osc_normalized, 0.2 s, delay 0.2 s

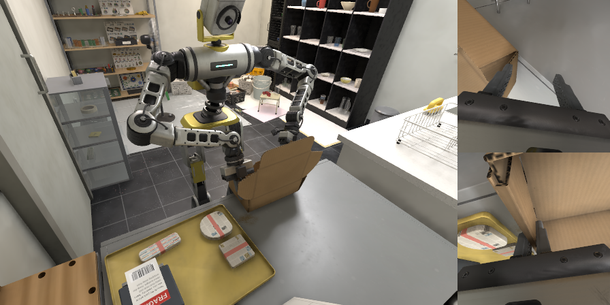R 454 -94 847, 48 1 -88, 1 100 2, 9. L 348 197 835, 52 -49 -70, 0 82 -58, 72. Base. Camera 949 -432 1451, -72 40 -57, 47 88 2

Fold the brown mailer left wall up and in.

[0.000, 0.000, 0.000, 0.000, 0.000, 0.000, 0.92, 0.274, 0.000, 0.191, 0.136, 0.011, -0.003, -0.33, 0.000, 0.000, 0.000]
